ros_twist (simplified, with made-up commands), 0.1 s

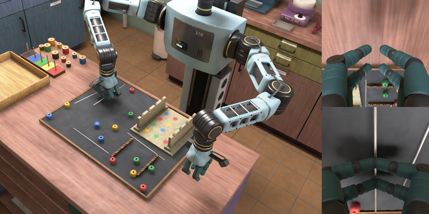R 416 -202 15, 0 0 -100, -1 -100 0, 0, tips 19 -5 108, 19 6 108, -19 5 108, -19 -5 108. L 559 335 100, 0 0 -100, 100 0 0, 12, tips 19 14 131, 19 -14 131, -19 -14 131, -19 14 131. Base. Camera 1174 576 949, -62 -41 -67, -61 79 8

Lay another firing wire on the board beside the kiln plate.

right_twist: {linear: {x: 0.010, y: 0.003, z: 0.049}, angular: {x: 0.00, y: 0.00, z: 0.00}}
right_gripper: {position: 0.000}
right_thumb: {thumb_x: 0.000, thumb_y: 0.000, thumb_z: 0.000}
right_index: {index_x: 0.000, index_y: 0.000, index_z: 0.000}
right_middle: {middle_x: 0.000, middle_y: 0.000, middle_z: 0.000}
right_ring: {ring_x: 0.000, ring_y: 0.000, ring_z: 0.000}
left_twist: {linear: {x: 0.000, y: 0.000, z: 0.000}, angular: {x: 0.00, y: 0.00, z: 0.00}}
left_gripper: {position: 0.012}
left_thumb: {thumb_x: 0.000, thumb_y: 0.000, thumb_z: 0.000}
left_index: {index_x: 0.000, index_y: 0.000, index_z: 0.000}
left_middle: {middle_x: 0.000, middle_y: 0.000, middle_z: 0.000}
left_ring: {ring_x: 0.000, ring_y: 0.000, ring_z: 0.000}
cmd_vel: {linear: {x: 0.000, y: 0.000}, angular: {z: 0.00}}
